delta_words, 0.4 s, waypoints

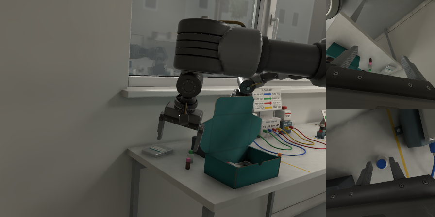R 364 378 1473, -15 95 27, 89 1 46, 43. L 66 269 892, -8 95 31, -95 -17 27, 110. Base. Camera 1248, 1 18 98, 100 -7 0

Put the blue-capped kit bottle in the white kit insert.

R left 1 down 11 away 1 tipaway 0 L right 0
